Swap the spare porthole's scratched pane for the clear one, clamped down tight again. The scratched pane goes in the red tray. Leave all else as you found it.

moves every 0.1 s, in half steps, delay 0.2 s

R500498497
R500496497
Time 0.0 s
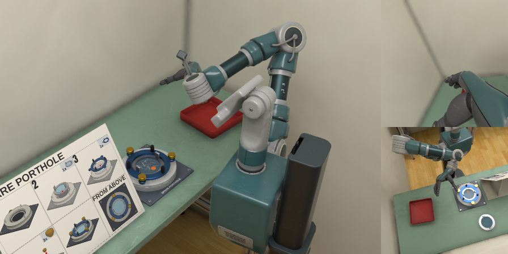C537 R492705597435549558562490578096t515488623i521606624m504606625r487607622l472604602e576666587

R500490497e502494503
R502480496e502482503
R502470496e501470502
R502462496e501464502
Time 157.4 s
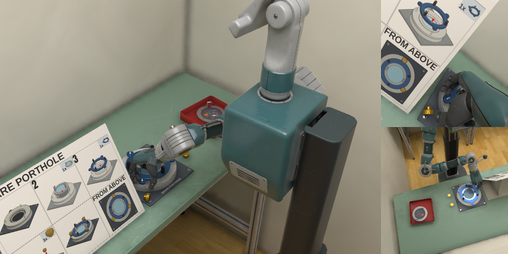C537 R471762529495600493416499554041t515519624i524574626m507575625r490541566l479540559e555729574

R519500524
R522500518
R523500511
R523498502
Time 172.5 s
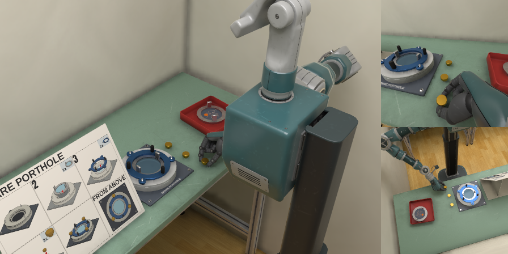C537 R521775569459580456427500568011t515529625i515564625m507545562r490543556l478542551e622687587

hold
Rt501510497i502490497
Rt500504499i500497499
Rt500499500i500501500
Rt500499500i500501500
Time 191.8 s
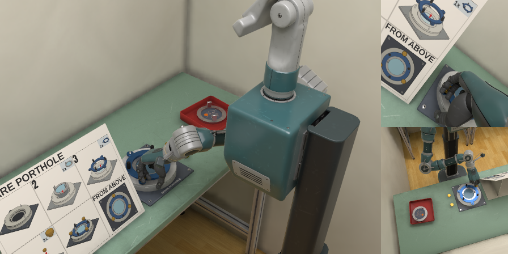C537 R476761527494600494417498556033t515519624i524571625m504563622r490540566l478539560e561738564

R495502526m502509502
R506498525
R510498524m500499500
R516498524m499497499e520488522
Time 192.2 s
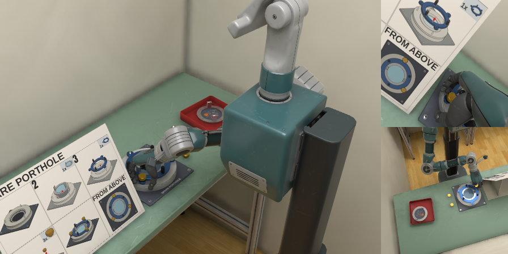C537 R471763529495600493416499554044t515519624i524574625m509582627r490540566l478539560e561737566

R520498522m499495499e525488524
R524500521m499494499e527490518
R527500512i497494499m498495499e529494511
R527502501i497491499e523496505
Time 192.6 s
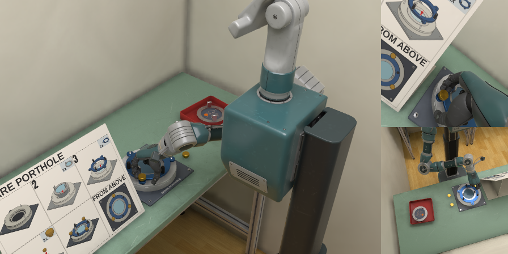C537 R473762534494600493416499554046t515519624i526579626m508580626r490540566l478539560e564736569

R524502490i498489499m499498500
R516500477i499488499
R509500470i500489499
R499500463
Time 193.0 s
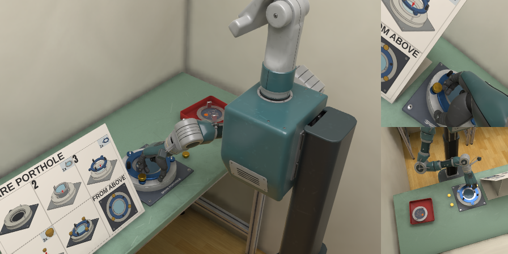C537 R479762536494600494416499555043t515519624i522578625m506575625r490540566l478539560e569735571

R491500458i501495500
R482500461i502500501
R478502468i502503501
R471502470i502504501m501503501
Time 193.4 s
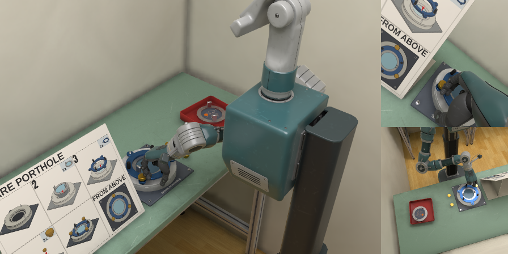C537 R479762531495600494417499555036t515519624i522567624m505573625r490540566l478539560e566737567

R465502470i501505500m502507501
R464506482i500505500m503512503
R472508503m503515504
R485508519m503515504
